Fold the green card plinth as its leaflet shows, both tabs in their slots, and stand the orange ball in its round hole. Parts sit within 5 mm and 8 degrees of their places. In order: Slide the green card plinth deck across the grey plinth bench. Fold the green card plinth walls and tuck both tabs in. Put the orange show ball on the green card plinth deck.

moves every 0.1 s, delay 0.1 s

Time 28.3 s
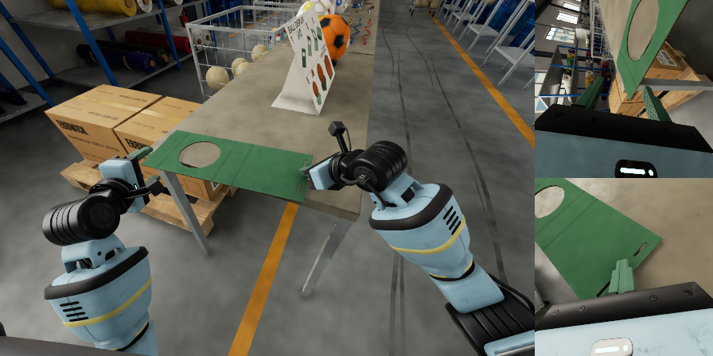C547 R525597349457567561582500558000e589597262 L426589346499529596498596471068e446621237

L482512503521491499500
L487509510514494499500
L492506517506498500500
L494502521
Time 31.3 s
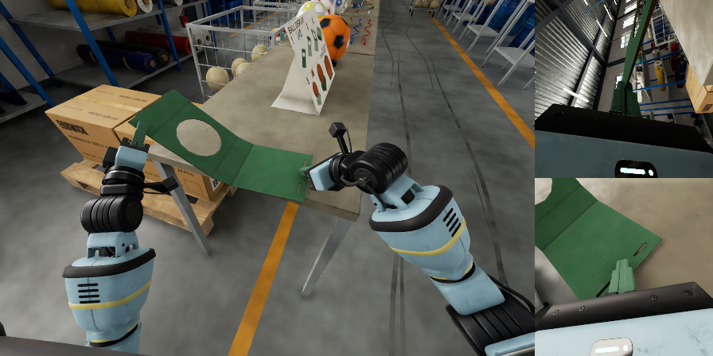C547 R525597349457566562582499558000e590597262 L429563356498473596434573519002e429621241

L531471492509500528500e475495508
L531475492508500527500e474494509
L530479492508500527500e472492510
L528483493508500528500e469490511
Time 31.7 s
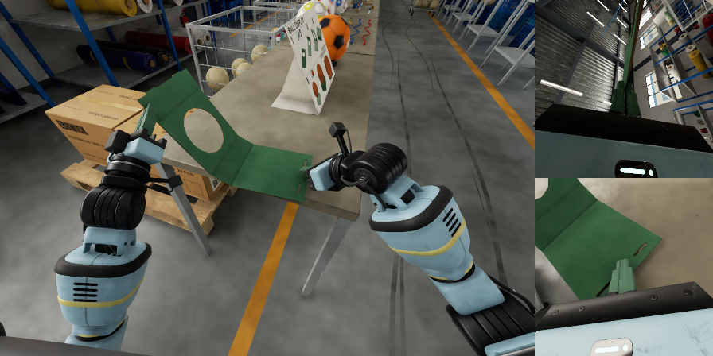C547 R525597349457566562582499558000e590597262 L442551352511464593411538525002e419619245

L526486494509500528500e466487512
L526489494508500528500
L526491494508500528500
L525493494508499529500
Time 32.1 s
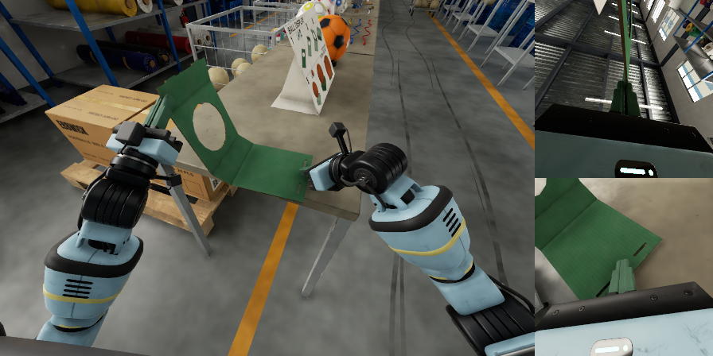C547 R525597349457566562582499558000e590597262 L452546349525461589404502528002e408615249

L524495494508499529500
L524497494508500528500
L524499495508500528500
L523500495508499529500
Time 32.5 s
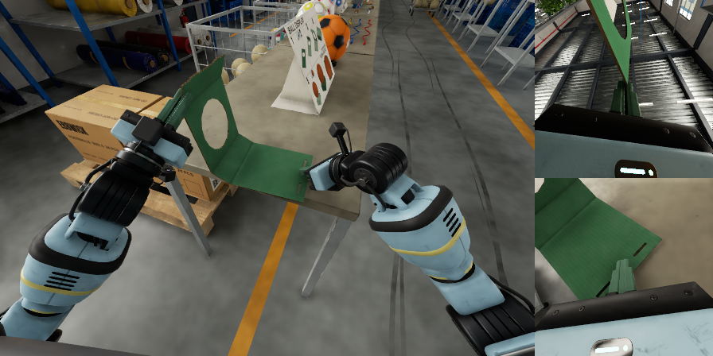C547 R525597349457566562582499558000e590597262 L464543346542465583414455525002e391602258

L521502495508499529500
L519504496508499528500
L518505497508499528500
L517505497508499528500
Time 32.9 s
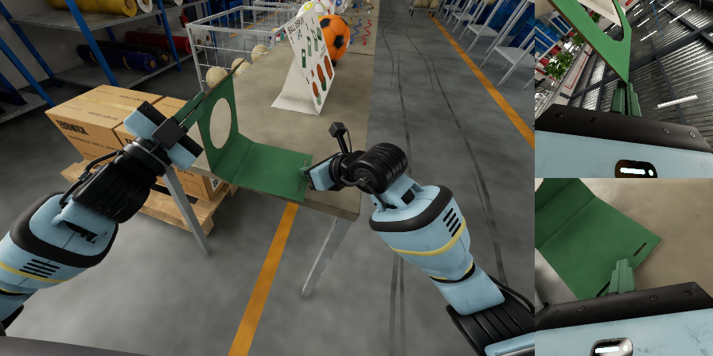C547 R525597349457566562582499558000e590597262 L472543343554473580436425518002e383591264

L516506498508499528500
L515507498508499528500
L514508498508499529500
L513509499508498528500
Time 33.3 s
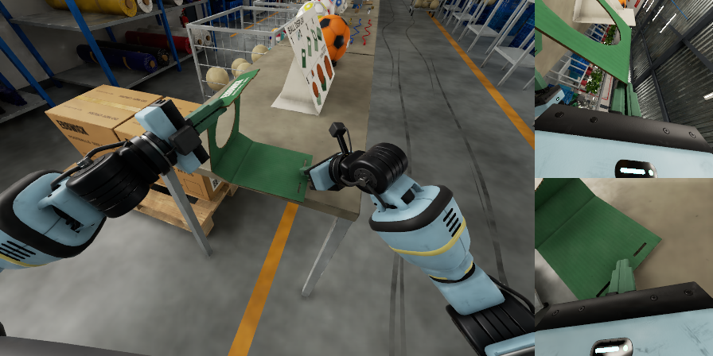C547 R525597349457566562582499558000e590597262 L480546341562490577477403506002e376572273

L513509499508498528500
L512509499508498528500
L511509500509498528500
L510509500509499528500e510476518
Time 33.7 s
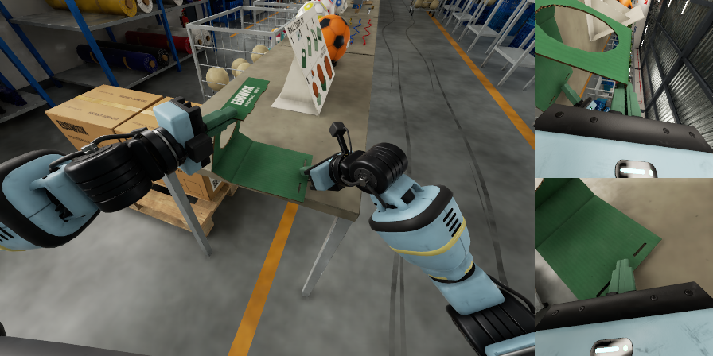C547 R525597349457566562582499558000e590597262 L484550340563505577512401496002e377563278

L509509500509499528500
L509509500509499528500
L509509500509499528500
L508509501509499528500
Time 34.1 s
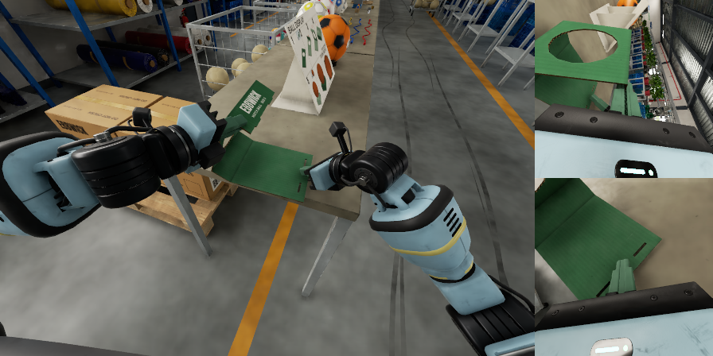C547 R525597349457566562582499558000e590597262 L488554338557523579555418484002e382552287

L507509501509499528500
L507508501509499528500
L507508501509499527500
L507508501509499527500e527482517
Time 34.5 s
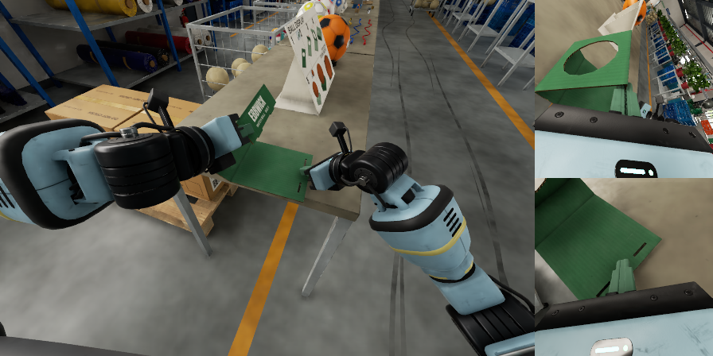C547 R525597349457566562582499557000e590597262 L491558338546533582581446477002e388546292

L510510500509499528500e531482518
L516512499509499527500e538486519
L527520496507499520500e547497520
L535529493505500513500
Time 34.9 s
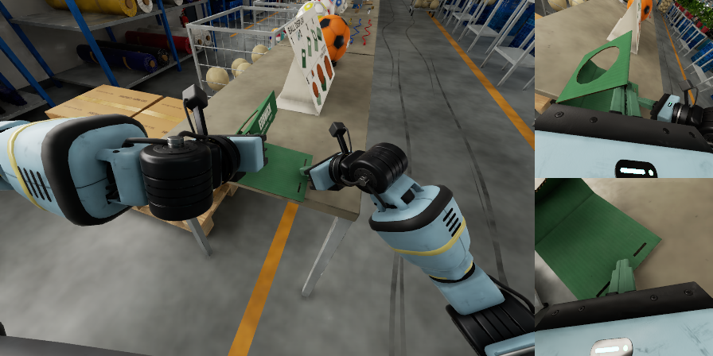C547 R525597349457566562582499557000e590598262 L495563337531539587595485473002e401540299

L537538493503500507500
L535541494502500503500
L529542496501500501500
L522540498
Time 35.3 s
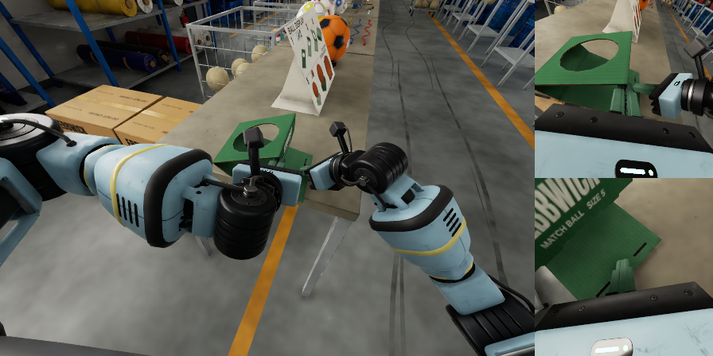C547 R525597349457566562582499557000e590597262 L510579332526539589596500472002e423549305

L515534500
L511527501
L507520502e509509499
L505515503
